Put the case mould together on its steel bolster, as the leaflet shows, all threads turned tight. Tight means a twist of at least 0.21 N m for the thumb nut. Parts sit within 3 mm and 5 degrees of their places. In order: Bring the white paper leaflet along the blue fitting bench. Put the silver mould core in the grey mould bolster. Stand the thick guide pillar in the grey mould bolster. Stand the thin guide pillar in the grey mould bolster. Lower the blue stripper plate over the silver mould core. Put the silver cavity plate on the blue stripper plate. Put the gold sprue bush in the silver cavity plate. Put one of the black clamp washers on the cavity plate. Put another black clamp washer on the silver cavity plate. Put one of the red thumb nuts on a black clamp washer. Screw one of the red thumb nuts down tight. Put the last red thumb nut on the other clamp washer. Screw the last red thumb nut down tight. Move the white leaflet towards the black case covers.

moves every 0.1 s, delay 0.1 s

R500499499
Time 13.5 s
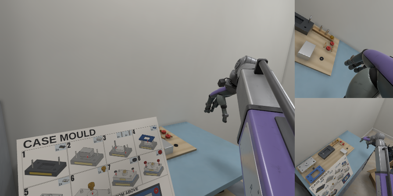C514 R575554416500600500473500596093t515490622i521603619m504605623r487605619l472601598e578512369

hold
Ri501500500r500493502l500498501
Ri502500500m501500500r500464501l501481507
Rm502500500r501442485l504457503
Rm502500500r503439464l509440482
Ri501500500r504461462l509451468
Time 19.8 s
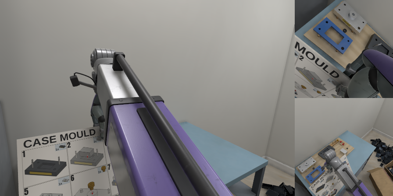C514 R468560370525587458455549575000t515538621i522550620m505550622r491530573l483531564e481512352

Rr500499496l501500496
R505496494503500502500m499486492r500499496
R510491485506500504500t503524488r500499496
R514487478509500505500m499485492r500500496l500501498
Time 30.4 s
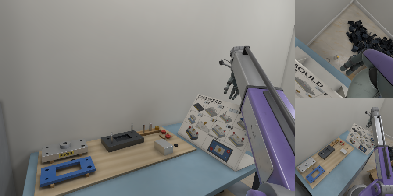C514 R619544479458587475575549544062t515508622i524585623m506585623r491531578l482532570e614496453

hold
R499499499
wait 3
Rt500499500i499501500
Rt500495501i499506500m500503501r500501505l500501502
Rt500488501i498512498m499510501r499508523l499505515
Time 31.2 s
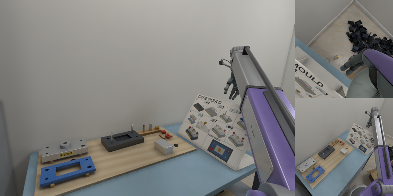C514 R618544479458587475575549544061t515510622i524585623m506585623r491531578l482532570e614496453

Rt500483500i498516496m498516500r496536541l494523531
Rt500485499i498513496m498516499r496561536l491548532
Rm499511499r496563518l490559515
Rr500540502l494547499
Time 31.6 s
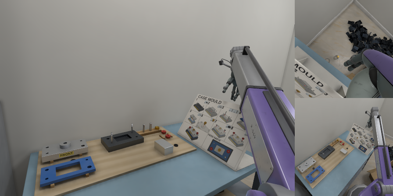C514 R618544479458587475575549544093t515492622i521602619m504602623r487576622l474565605e614496453

Ri500501500r501519497l499525493
Rl501510495
R488499494501500499500t500505500i500497501m500496500r501500499l501498501
R467500487503500496500t500507500i500493502m500494500r500494499l501497502
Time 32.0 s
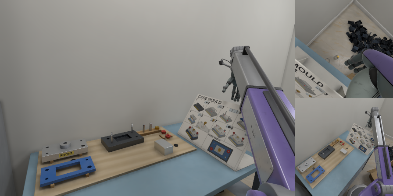C514 R618544479458587475575549544093t515491622i521604619m504605623r487605620l472601599e614496453

R451500482504499493500i500491502r500491499
R446501480504499493500t500506500i500494502m500494500r500497499l500497501
R447502480504499493500t500507500i500499500m500494500r500497500
R446502481504499493500t500502500i500499500m500495500
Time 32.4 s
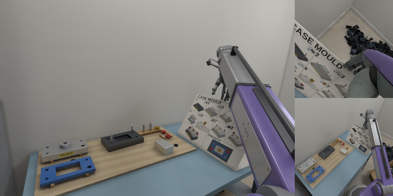C514 R599544472466592480579539547083t515499622i521595621m504599622r488598619l472596601e595497444

R446502481504499493500i500499500m500496500l501498501
R443505481504499495500m501490502r500499500
R441510481503498496500m503485503
R440513482502498498500m505475506l500501500
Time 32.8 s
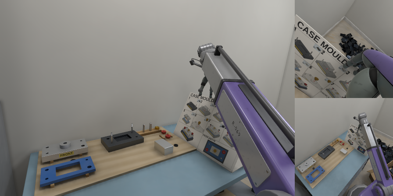C514 R579543464481597489584522550092t515500622i521595621m497620616r488596619l473593602e570498432

R439514483501498499500m508467509
R439515483501498501500m512455513
R439517483500497502500m514447513
R440518484499496503500m517441512
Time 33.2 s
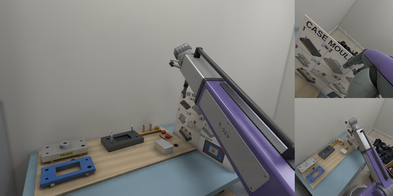C514 R556543456495600496586506551093t515500622i521595621m490631609r488596619l472594602e545502421

R441518485499496503500m517437511
R443518486499496504500m516439509
R452528489498496505500m511454502
R470531490500498503500m500505500
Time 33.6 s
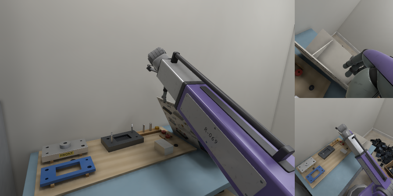C514 R532548449502600500584498554069t515500622i521595621m507572621r488596619l472594602e521507411

R483541492m499516502
R494549496m499516502
R499553499m497515501
R501555500
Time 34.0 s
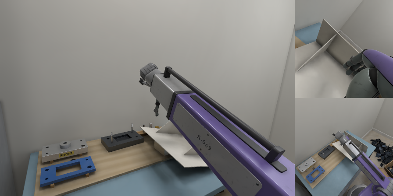C514 R526566447501600500584499554075t515500622i521595621m506586622r488596619l472594602e515521407

R501554500
R501553500
R501548499
R501539499
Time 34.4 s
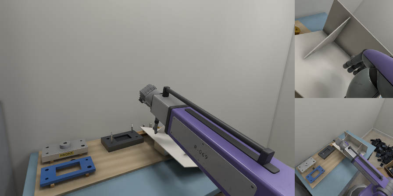C514 R526589447500600500584500555080t515500622i521595621m504595623r488596619l472594602e516540407

R501525499
R501511500
hold
hold
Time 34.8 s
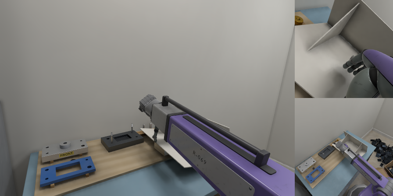C514 R526598447500600500584500555080t515500622i521595621m504595623r488596619l472594602e516550406

R501498499
R501495499
R501493500
R500492499
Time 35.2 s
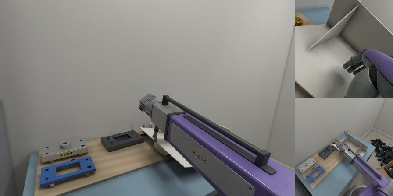C514 R526597447499600500584500555079t515500622i521595621m504595623r488596619l472594602e516549406

R500489498t499500501
R499485495
R497482489
R494481484t500500499
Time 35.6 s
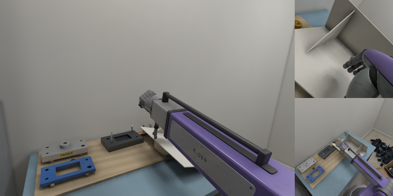C514 R525592446500600500584500555079t515500623i521595621m504595623r488596619l472594602e516546406

R492482480
R492486479
R495492485
R499497494
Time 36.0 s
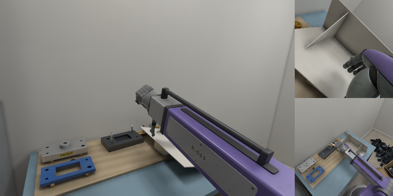C514 R522585438500600501584500555079t515500622i521595621m504595623r488596619l472594602e513540398

hold
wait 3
R502500500
hold
hold
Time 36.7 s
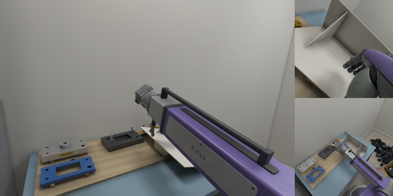C514 R521585437500600500584500555079t515500621i521595621m504595623r488596619l472594602e513540397

R501499500
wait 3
Rt500497501i501503500m500502500r500494500l500499500
Rt500494501i502506499m501505500r500472497l501484504
Rt500491500i502508498m502508500r501452483l505459499
Rt500493500m502508500r503448468l507447482
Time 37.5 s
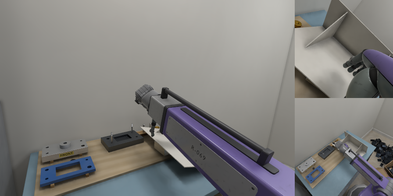C514 R522585437500600500584500555085t515497622i522597621m504597623r487587620l473591603e513540398

Rm501506500r503463463l508456467
Rt500498500r503483474
Rr501495488l502494485
Rr501499496l502499495
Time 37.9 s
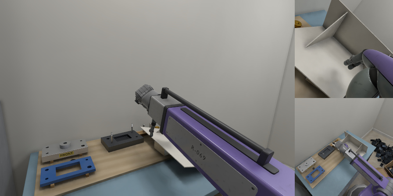C514 R522585437500600500584500555093t515491622i523603619m506605623r491532582l480534578e513540398

R500500497502500497500t500503500i500497501m500497500l502499496
R497501494505501491500t500507500i500494502m500493500l502499497
R494503491508502486500t500510500i500491503m500490500
R493503490509502484500t500511500i500490503m500489500
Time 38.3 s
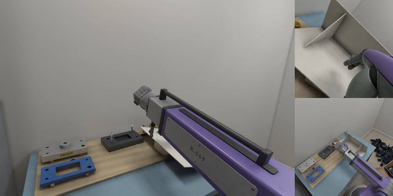C514 R521586436506600503584494554093t515493622i523600620m506602623r492532579l481532571e510542395

R493503490509502484500t500511500i500489502m500489500
R493503490509502485500t500511500i500489501m500489500
R493504490508502485500t500510500i500489501m500489500
R493504490508502485500t500507500i500490500m500489500
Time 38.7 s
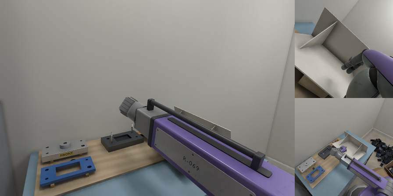C514 R519587433528595516581468549066t515507622i523587623m506588623r492532579l482532571e499551388

R493504490509502485500t500506500i500491500m500495500
R494504490509502485500t500505500m500495500
R495505491509502484500t500506500i500499500m500496500
R495505492508502484500t500498500i500498500m500497500r500500499
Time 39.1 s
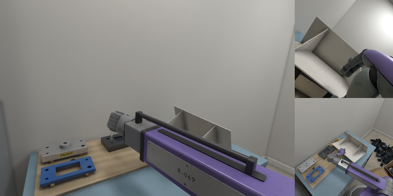C514 R516588429549583526572445541047t515515622i523576623m506579623r492532579l482532571e491562383

R495506493508502485500t501507498i500494499m500493498r500499497l501500498
R496506493509502485500t500499500i501500500m501499500r500500499l501500500
R499509494508502487500t500503500
R501514495506501489500l500500501
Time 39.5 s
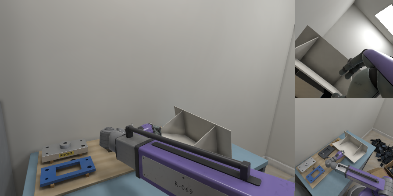C514 R514590426567566534558425531038t515520621i523572623m506573622r492531577l482532570e484575380

R503517498504501493500i500501500m500501500
R506517501
R507513503
hold
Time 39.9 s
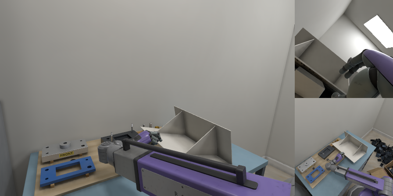C514 R515596425574556537550417525040t515520622i524575623m507575623r492532578l482532570e484586380

R501501500
hold
hold
R508501503t500502500i500498500m500498500
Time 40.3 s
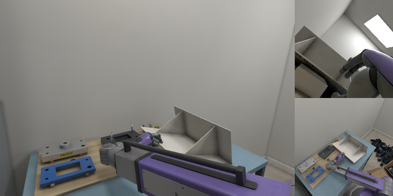C514 R516598426574556537550417525040t515520622i524575623m507575623r492532578l482532570e485587380

R514502506t500505500i500494500m500495500
R517503507t500505500
R516503507t500505500i500494500m500495500
R515503507t500504500i500494500m500495500
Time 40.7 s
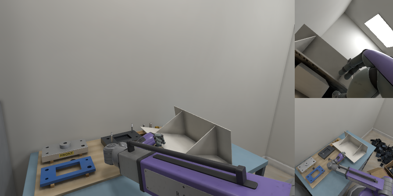C514 R520599428574556537550417525032t515524622i524570623m506571623r492532578l482532570e488588382

R515503507t500504500i500494500m500495500
R513502506t500504500i500494499m500495500
R510501504t500505500i500494499m500495500
Rt500505500m500495500
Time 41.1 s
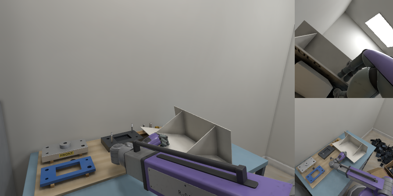C514 R526601431574556537550417526021t515528622i524563623m506565623r492532578l482532570e493589384

R503500500t500505500m500495500
Rt500505500m500495500
Rt499505500i500499500m500495500
Rt499505500m500495500
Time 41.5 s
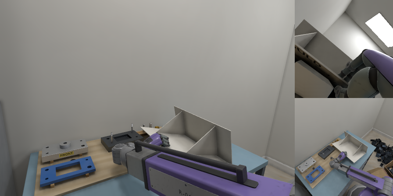C514 R527601431574556537550417526010t516534622i524559622m506559623r492532578l482532570e494589384

Rt500505500i500498500m500497500
Rt500505500i500495499m500500499
Rt500505500i500495499
Rt500500499i500495498m500500499
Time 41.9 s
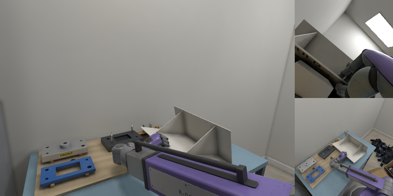C514 R527601431574556537550417525003t515539623i524557622m507557623r492532578l482532570e494589384

Rt501510496i499496499m499493498r500499499l501500499
Rt503520490i497492497m499488495r500499496l501499497
Rt504527486i496488496m499485494l502499496
Ri497488495r500499496l502499496
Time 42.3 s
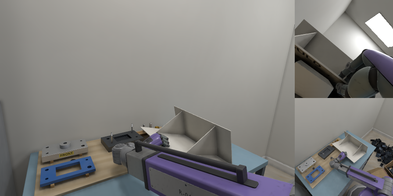C514 R527601431574556537550417525000t515541622i524555621m506555623r492531577l482532569e494589384

Rr500499496l502500496
Ri498489496m496487493r500499496l502500496
Rr500499496l501499496
Rr500499496l501499496
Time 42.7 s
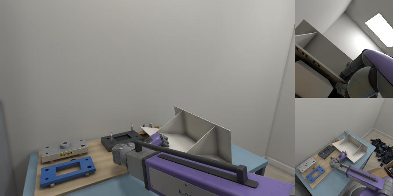C514 R527601431574556537550417525000t516541622i524554621m509554623r492530572l483531564e494589384

hold
Rr500499496l500500498
R501496501499500501500
R503490502499500503500i498490496r500499496l500501499
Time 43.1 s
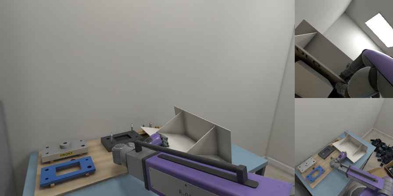C514 R527601431574556537550417525000t516541622i524554621m509554623r492529569l484530560e494589384

R506483502498500505500
R509477503497500507500l501501499
R512472504497500508500
R515467506496500509500i497491497m496487493r499501498
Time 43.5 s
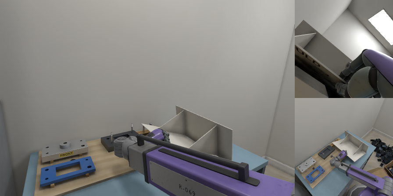C514 R529595432571562535555421528000t516541622i524554621m509554622r492528566l483531558e496581385

R517465507495500510500
R519464508495500510500
R521466510496500510500
R523467510496500510500
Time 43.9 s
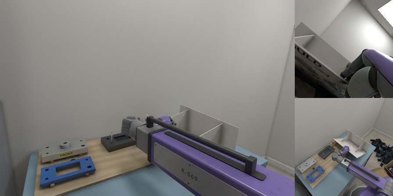C514 R535582435561573530566432533000t515541622i523554621m505554623r492528565l483531557e503563388

R524469511496500510500
R526471512495500509500
R527472512495500509500
R528473513496500510500
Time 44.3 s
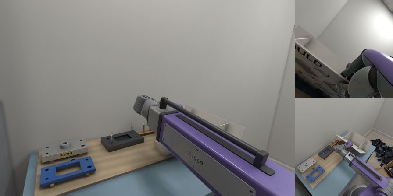C514 R544569440549583524575445537000t514541622i523554621m505554623r492528565l483531557e513546393

R529475513496500510500
R530477514496500509500
R531479515495500509500
R532480515495500509500
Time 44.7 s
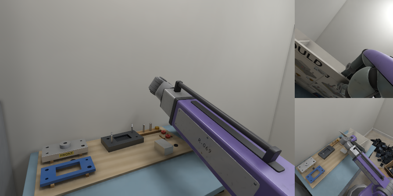C514 R555559445537591518582459540000t514542622i523554621m505554623r492528565l483531557e526531399

R533482515496500510500
R534484516496500510500
R534487516496500509500
R535489516495500509500
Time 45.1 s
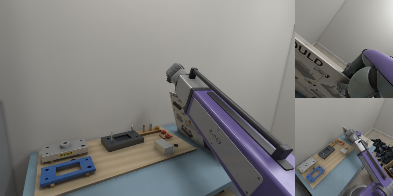C514 R568552452523597511587475543000t514542622i523554621m505554623r492528565l483531557e541519408

R536491517495500510500
R536492517495500511500t504524487i498490496m500486492r500500498
R536494517495500512500
R536496516494500512500
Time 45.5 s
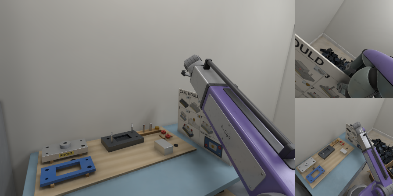C514 R583549459508600504589492544000t515542621i523555621m505554623r492528565l483531557e558511418

R537499517493500513500t503522488i498487495
R536501517493500514500
R535502516494500513500
R530503513495500511500
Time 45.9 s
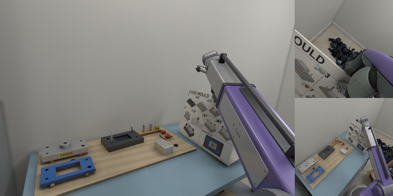C514 R597549466488599493589514544000t515543621i525556621m504554623r492528565l483531557e578505431

R522502509497500508500
R510500504
R503499500500500501500
hold
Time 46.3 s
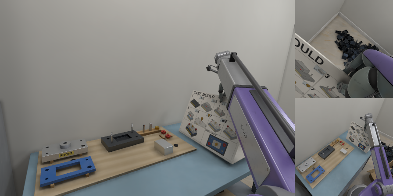C514 R606550470476596488586527543000t515542621i525555621m504554623r492528565l483531557e591504438

hold
Rt502522489
hold
R499498499
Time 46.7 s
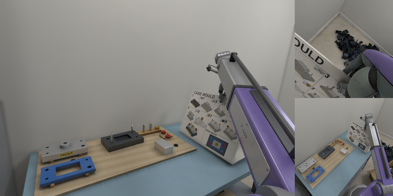C514 R606551470476596488586527543000t515542621i525555621m504554623r492528565l483531557e592504438

hold
R499498498
hold
R500498499
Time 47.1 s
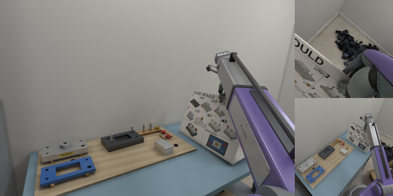C514 R605550470476596488586527543000t515542621i525555621m504554622r492528565l483531557e591504438

Rt502522489m501485492
R500498498
R498499492500498501500
R498501487499497502500
R505505492497497504500i496487495m501485491
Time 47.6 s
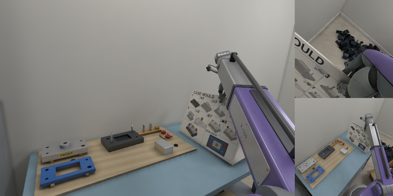C514 R605551468475596488585528544000t514542621i525555621m503554622r492528565l483531557e591504436

R514508501496499507500
R519510508496500509500
R519510509496500508500t501523488m498487492
R517509508496500507500m497488493
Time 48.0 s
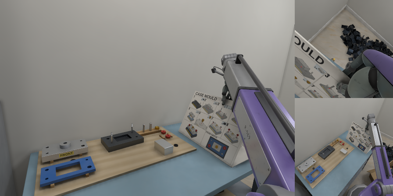C514 R610554469466592482581538544000t515542621i524555621m508554622r492528565l483531557e599506438

R514507507497500506500
R512507506497500505500m500485491
R511506505497500505500
R507503503
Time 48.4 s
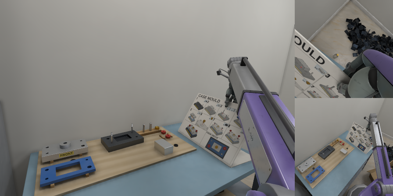C514 R615558472458588477577548542000t514542621i524554621m507554622r492528565l483531557e609508445

Rt502523489m498488494
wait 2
Rt501512495i499495498m498494497r500500499l501500500
R500500499t500501500i500501500m500500499r500500501l500500501
R501499499t500499500m500501500r499500500l500500501
R501498500r500500499l500500501
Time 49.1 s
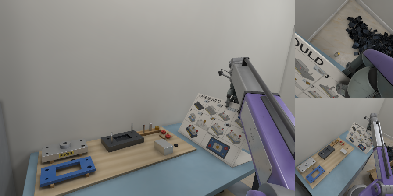C514 R617558473457587477577549541000t515540622i524554621m509553622r492528565l483531557e612509447

R503494501t500500499i500501500m500501499r500500499l501500500
R505489502t500500499
R508482503t500496499i500505501m501505499r500500501l500500501
R510476505t500492500i500509502m500509501r499501505l500500502
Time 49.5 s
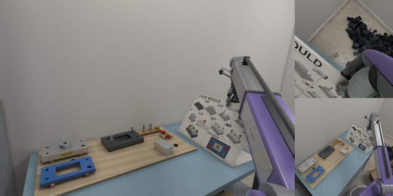C514 R618556473457587477577549541003t515538622i524555621m509555621r492528565l483531557e613507447

R510467505t500489500i501512502m499512502l499501509
R508459503t500489500i501512501m499512501l500500506
R501455499t500489500i500512500m498512500r500502506l500500506
R494455495t500489500i499512500m498512500r500502505l500501506
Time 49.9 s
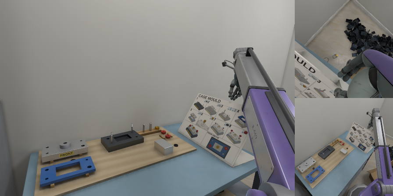C514 R622543475457587477577549541025t515528622i524567623m509567623r492529571l482531563e617495450

R483464490502500496500t500491500i499509500m498510500r500502504l500501506
R474475485505500491500r500501503l500502505
R466486481507500487500
R462494478508500484500r500500501l500501502
